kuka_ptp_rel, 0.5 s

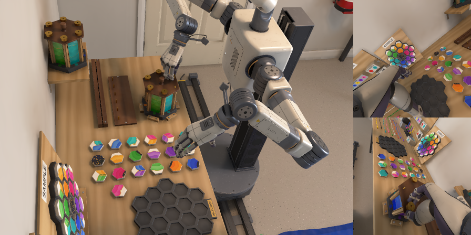R joints 109 35 -97 133 73 -59 59, 387 4 163, 0 0 -100, 66 75 0, 18, tips 14 30 124, 24 63 125, 6 64 125, -10 41 57, -21 41 52. L joints 89 93 -53 105 92 -89 13, 429 499 308, 0 0 -100, -100 0 0, 96, tips 15 12 123, 21 -106 124, 4 -106 125, -13 -107 122, -28 -104 102. Torso joints 624. Base. Camera 723 1140 1197, -22 -64 -74, -97 21 11

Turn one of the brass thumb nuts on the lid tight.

R: PTP_REL {A1 4.51, A2 -20.18, A3 -0.40, A4 -5.57, A5 7.33, A6 -33.78, A7 61.31}
R: GRIP(3.6)
R: SET_ring({ring_x -0.9, ring_y 0.8, ring_z -0.9})
L: PTP_REL {A1 0.01, A2 -0.05, A3 0.03, A4 -0.03, A5 -0.02, A6 -0.06, A7 0.01}
